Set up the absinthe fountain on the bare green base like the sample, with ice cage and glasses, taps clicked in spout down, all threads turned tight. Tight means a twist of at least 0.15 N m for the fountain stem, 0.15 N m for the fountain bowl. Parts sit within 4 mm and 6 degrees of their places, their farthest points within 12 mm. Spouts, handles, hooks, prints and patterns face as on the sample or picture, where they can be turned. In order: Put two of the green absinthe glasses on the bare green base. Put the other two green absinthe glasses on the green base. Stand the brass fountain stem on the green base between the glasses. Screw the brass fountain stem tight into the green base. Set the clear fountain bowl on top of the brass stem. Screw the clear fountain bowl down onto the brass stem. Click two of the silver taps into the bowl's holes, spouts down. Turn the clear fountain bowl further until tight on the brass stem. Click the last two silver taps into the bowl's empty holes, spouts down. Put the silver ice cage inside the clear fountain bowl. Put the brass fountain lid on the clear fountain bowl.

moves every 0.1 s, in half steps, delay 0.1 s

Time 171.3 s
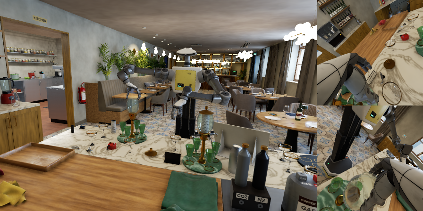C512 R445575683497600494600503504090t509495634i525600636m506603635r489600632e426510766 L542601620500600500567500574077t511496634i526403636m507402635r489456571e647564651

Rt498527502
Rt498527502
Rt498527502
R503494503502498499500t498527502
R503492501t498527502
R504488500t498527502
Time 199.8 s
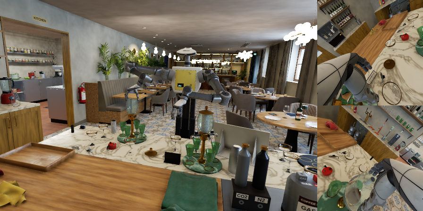C512 R443578680500600500401500513089t510497634i525601635m506604635r489600631e428503752 L543601620500600500567500574077t511496634i526403636m507402635r489456571e647564651

Rt500529501i498484501m500491500
Rt500514501i499492500m500496500r500498500
Rt500499500i500499500m500500501r500501500
Ri500501500m500501500
Rr500501500
Rt500500501i500501500m500501499r500501500
Ri500501500m500502500r500502500
Rt499496499i499506500m500506500r500506500
Rt499492496i499513498m500509499r500512500
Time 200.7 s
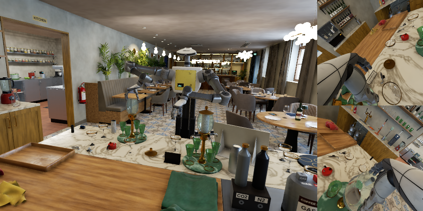C512 R443578680500600501401499513096t509493634i526604635m507607635r489602631e428503752 L543601620500600500567500574077t511496634i526403636m507402635r489456571e647564651

Rt498486494i499512497m500509498r500514498
Rt499493497i500506498
Rt500499499
Rt500504502
R504496500500490500500t500503501
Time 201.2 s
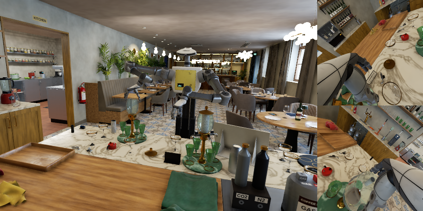C512 R443578680499600501401499513104t508484630i525612635m507616633r489617629e428503752 L543601620500600500567500574077t511496634i526403636m507402635r489456571e647564651

R504496500500474500500
R505498502500452500500
R506498504500430500500e494488560
R506496504497412499500
R507496506497400499500
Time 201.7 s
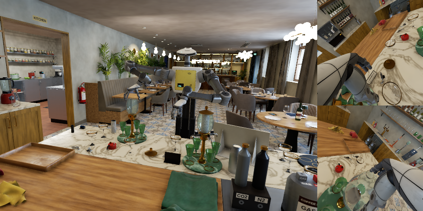C512 R444578680499600501405500470104t508486631i525612635m507617633r489617629e427502760 L543601620500600500567500574077t511496634i526403636m507402635r489456571e647564651

R507498506500394500500
R507498506500392500500
R507496506499398498500
R504496505499406496500
R502496506499414496500
